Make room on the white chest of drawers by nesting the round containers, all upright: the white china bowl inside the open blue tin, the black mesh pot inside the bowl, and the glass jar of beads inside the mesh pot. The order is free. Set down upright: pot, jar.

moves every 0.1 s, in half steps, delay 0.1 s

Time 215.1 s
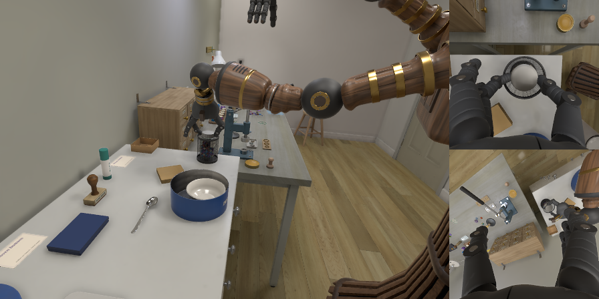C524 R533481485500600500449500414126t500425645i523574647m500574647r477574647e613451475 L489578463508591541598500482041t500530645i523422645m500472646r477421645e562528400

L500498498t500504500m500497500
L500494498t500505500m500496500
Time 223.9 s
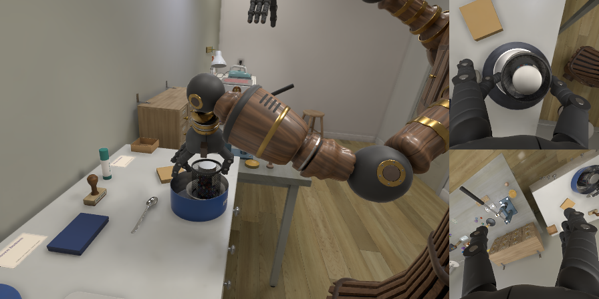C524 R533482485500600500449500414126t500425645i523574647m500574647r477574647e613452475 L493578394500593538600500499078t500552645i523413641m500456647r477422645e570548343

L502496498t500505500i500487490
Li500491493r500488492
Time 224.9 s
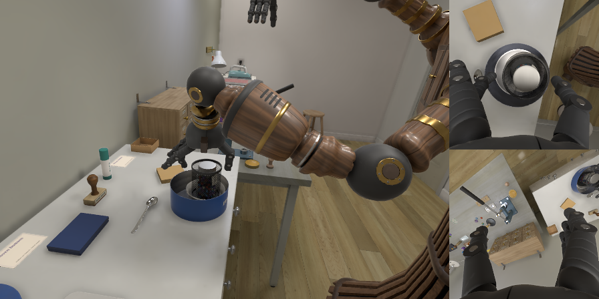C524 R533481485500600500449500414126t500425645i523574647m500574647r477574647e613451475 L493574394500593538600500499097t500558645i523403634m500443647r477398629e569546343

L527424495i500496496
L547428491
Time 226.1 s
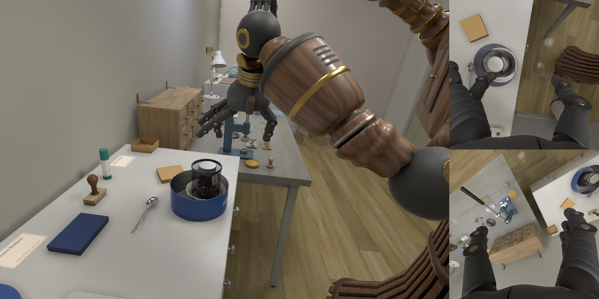C524 R533481485500600500449500414126t500425645i523574647m500574647r477574647e614450475 L515550389500593538600500499097t500558645i523398629m500443647r477398629e573539321

L500500500
hold
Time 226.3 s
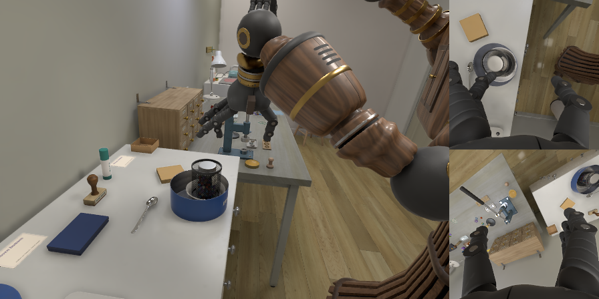C524 R533481485500600500449500414126t500425645i523574647m500574647r477574647e613451475 L515550389500593538600500499097t500558645i523398629m500443647r477398629e573538321

hold
hold
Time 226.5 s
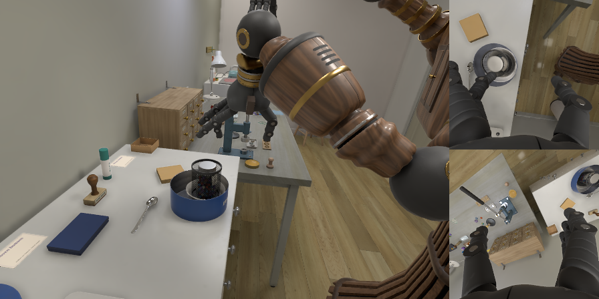C524 R533481485500600500449500414126t500425645i523574647m500574647r477574647e613451475 L515550389500593538600500499097t500558645i523398629m500443647r477398629e573538321

hold
L502500500
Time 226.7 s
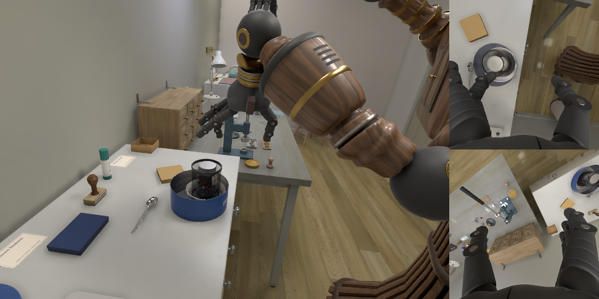C524 R533481485500600500449500414126t500425645i523574647m500574647r477574647e613451475 L515550389500593538600500499097t500558645i523398629m500443647r477398629e573538321

hold
L502498500
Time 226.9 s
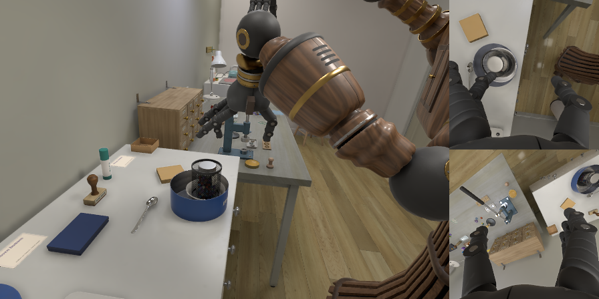C524 R533482485500600500449500414126t500425645i523574647m500574647r477574647e613451475 L515551389501593538600500499097t500558645i523398629m500443647r477398629e573538321

R504498500
R500500500
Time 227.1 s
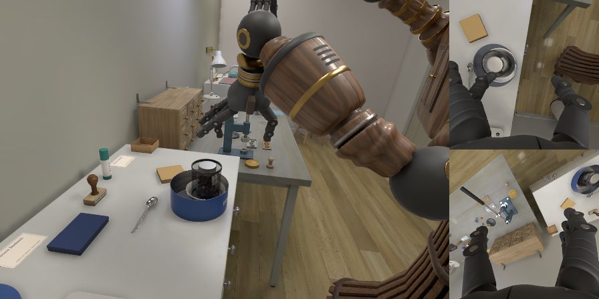C524 R533481485500600500449500414126t500425645i523574647m500574647r477574647e614451475 L515550389500593538600500499097t500558645i523398629m500443647r477398629e573538321

L500500498
hold
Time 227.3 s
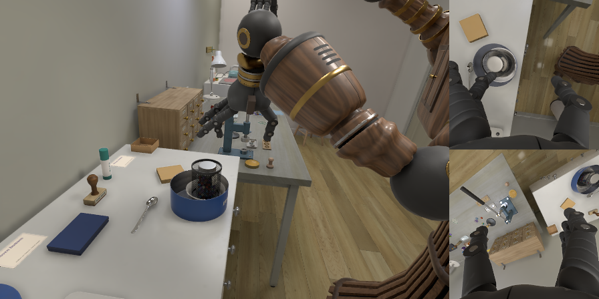C524 R533481485500600500449500414126t500425645i523574647m500574647r477574647e613452475 L515550389500593538600500499097t500558645i523398629m500443647r477398629e573538321

hold
R502498498
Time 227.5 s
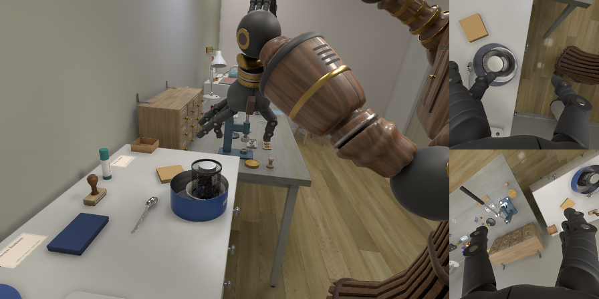C524 R533482485500600500449500414126t500425645i523574647m500574647r477574647e613452475 L515550389500593538600500499097t500558645i523398629m500443647r477398629e573538320

hold
R502498502 L502498502
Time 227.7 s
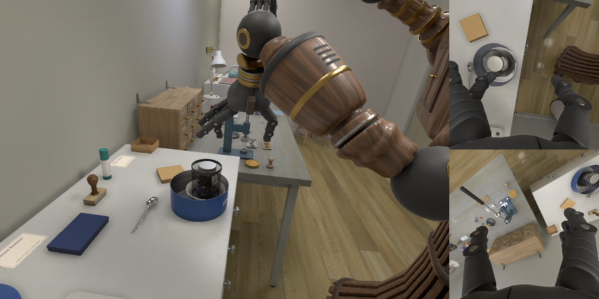C524 R533481485500600500449500414126t500425645i523574647m500574647r477574647e613452475 L515550389500593538600500499097t500558645i523398629m500443647r477398629e573538320

hold
hold
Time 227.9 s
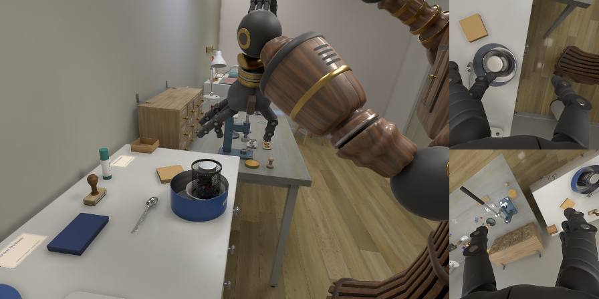C524 R533481485500600500449500414126t500425645i523574647m500574647r477574647e613452475 L515550389500593538600500499097t500558645i523398629m500443647r477398629e573538321

hold
hold
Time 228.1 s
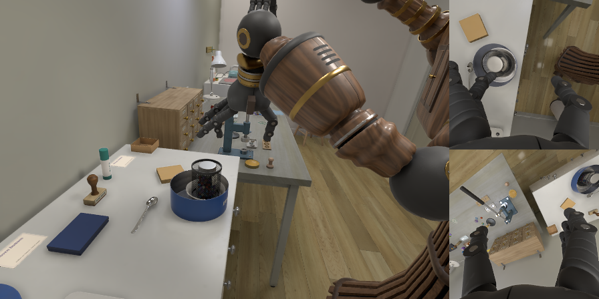C524 R533481485500600500449500414126t500425645i523574647m500574647r477574647e613452476 L515550389500593538600500499097t500558645i523398629m500443647r477398629e573538321

hold
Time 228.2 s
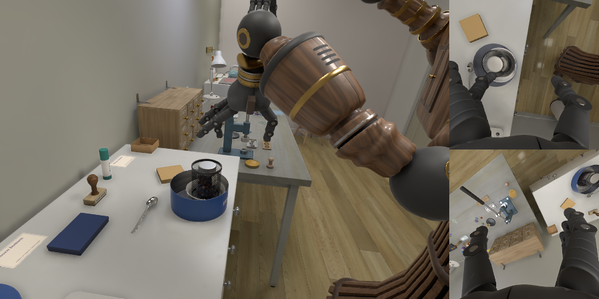C524 R533481485500600500449500414126t500425645i523574647m500574647r477574647e613452476 L515550389500593538600500499097t500558645i523398629m500443647r477398629e573538321

L500500500
hold
hold
hold
R502498496
R504498496
R502498500 L502498500
R500500504 L500500502
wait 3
L502498498
R502498498
L500498498
hold
R500500500
done
